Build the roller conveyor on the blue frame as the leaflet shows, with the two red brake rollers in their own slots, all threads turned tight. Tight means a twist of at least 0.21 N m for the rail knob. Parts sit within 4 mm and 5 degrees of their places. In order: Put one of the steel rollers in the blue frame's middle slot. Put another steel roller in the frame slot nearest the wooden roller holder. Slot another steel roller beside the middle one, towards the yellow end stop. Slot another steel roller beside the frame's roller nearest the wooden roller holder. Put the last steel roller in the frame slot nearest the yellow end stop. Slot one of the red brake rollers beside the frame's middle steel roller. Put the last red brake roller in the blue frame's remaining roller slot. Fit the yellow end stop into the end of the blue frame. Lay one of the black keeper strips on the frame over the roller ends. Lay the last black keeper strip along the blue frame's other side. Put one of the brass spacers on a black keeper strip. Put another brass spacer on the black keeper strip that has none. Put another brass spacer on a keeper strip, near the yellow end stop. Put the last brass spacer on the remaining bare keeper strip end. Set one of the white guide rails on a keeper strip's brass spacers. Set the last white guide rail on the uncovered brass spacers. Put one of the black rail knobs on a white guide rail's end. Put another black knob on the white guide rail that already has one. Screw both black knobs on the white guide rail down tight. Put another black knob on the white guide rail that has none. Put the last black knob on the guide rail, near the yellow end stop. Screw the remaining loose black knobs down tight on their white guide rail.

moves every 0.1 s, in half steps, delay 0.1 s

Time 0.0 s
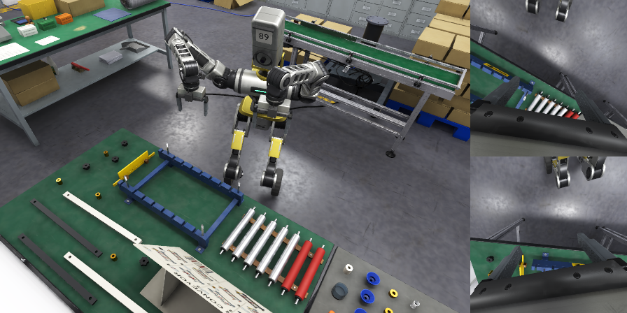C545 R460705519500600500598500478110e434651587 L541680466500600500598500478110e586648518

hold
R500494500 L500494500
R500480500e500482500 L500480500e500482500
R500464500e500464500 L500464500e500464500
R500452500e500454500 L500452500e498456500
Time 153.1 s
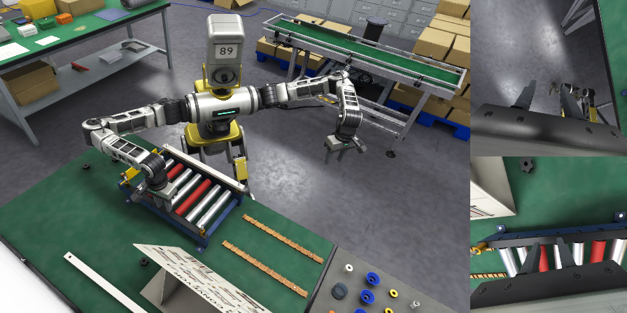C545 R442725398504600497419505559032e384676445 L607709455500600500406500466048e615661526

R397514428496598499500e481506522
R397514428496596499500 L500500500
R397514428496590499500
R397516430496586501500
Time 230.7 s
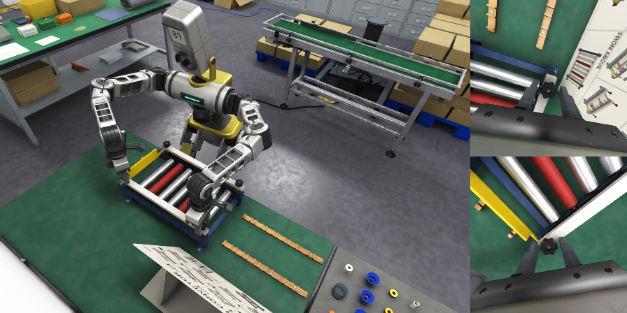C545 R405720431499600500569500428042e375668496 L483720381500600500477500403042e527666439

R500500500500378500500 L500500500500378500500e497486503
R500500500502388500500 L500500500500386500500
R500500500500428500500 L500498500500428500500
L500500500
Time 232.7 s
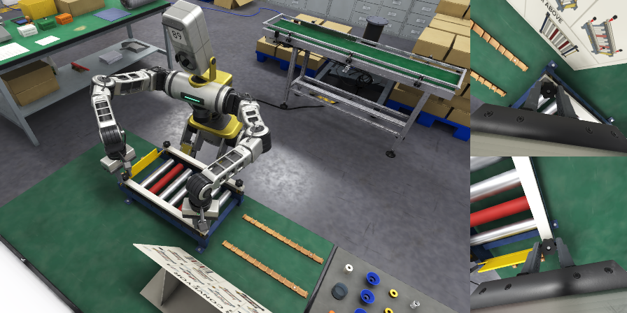C545 R405720431500600500426500433029e377664497 L483720381500600500403500526029e527669438

R498500502500622500500 L500500500500622502500
R500500502500622500500 L502500500500622502500
R500500500500622502500e510480502 L502500500500620502500
R500500500500622500500 L502500500500620502500
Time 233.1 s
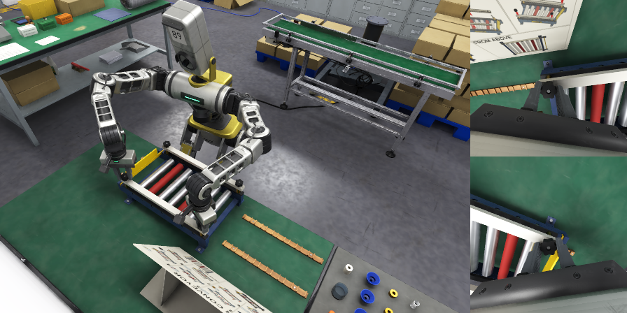C545 R405720431500600500401500516029e378661497 L483720381500600500459500591029e528670438

R500500500500622500500 L502500500500622500500
R500500500500622500500 L502500500500622500500
R500500500500622500500 L502500500500622500500e502500500
R500500500500622500500 L502500500500622500500
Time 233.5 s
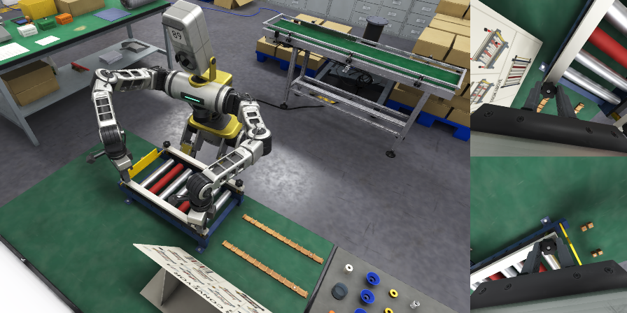C545 R405720431500600500442500581029e379658498 L483720381500600500536500593029e528671438

R500500500500622500500e516478502 L502500500500622500500
R500500500500622500500 L502500500500622500500
R500500500500622500500 L502500500500622500500
R500500500500604500513 L500500500500604500513
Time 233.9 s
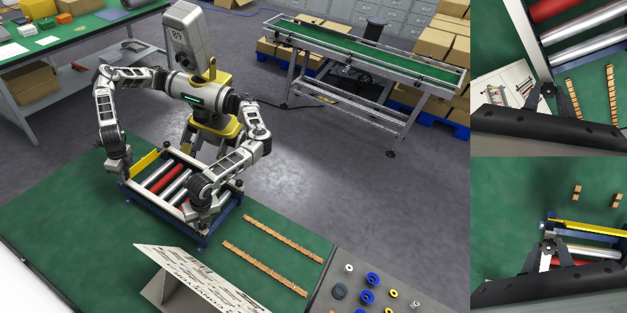C545 R405720431500600500538500592029e382653498 L483720381500600500598500519029e528672438

R500500500500522500500 L500500500500522500500
R500500500500432500500 L500500500500432500500
R500500500500388500500 L500500500500388500500e498490500
R500500500500378500500 L500500500500378500500
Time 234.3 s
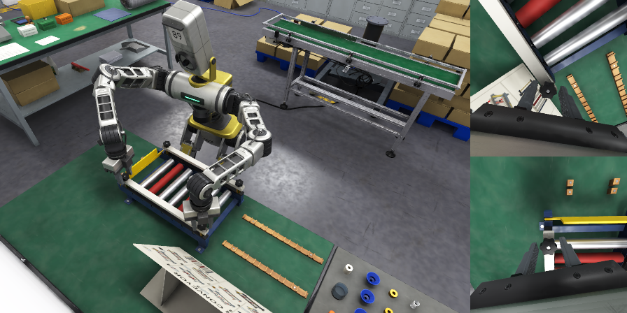C545 R405721431500600500514500599042e381654498 L483721381500600500590500543042e528672438

R500500500500378500500 L500500500500378500500
R500500500502378500500 L500502500500378500500
R500500500500378500500 L500500500500378500500
R500500500500378500500 L500500500500378500500
